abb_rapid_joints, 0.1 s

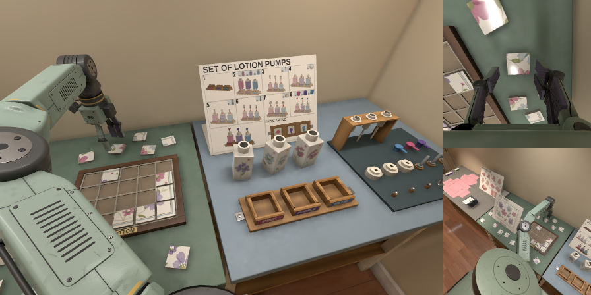R joints -46 108 105 54 66 89 -79, 849 225 54, -1 -1 -100, 96 -28 0, 62. Torso joints 597. Base. Camera 237 -19 512, 72 -17 -68, -23 -97 0
MoveAbsJ [-46.4,107.8,105.4,54.4,66.2,88.7,-78.7], vmax, fine, tool0;
g_MoveTo 61.6;
Set_torso [596.9];
Set_base [0.0,0.0,0.0];

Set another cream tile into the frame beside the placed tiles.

MoveAbsJ [-46.1,107.6,105.7,54.0,66.4,88.3,-80.2], vmax, fine, tool0;
Set_base [0.0,0.1,0.0];
